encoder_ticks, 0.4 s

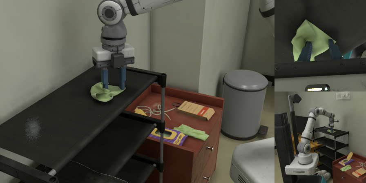R joints -63 27 83 2 68 -124, 323 522 368, -1 4 -100, 11 -99 -5, 40. Torso joints 171. Camera -504 698 797, 85 -25 -47, -30 -95 -2
1336,2357,2994,2068,2819,633,40,171

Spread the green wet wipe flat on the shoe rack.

1326,2381,2959,2062,2837,646,60,170
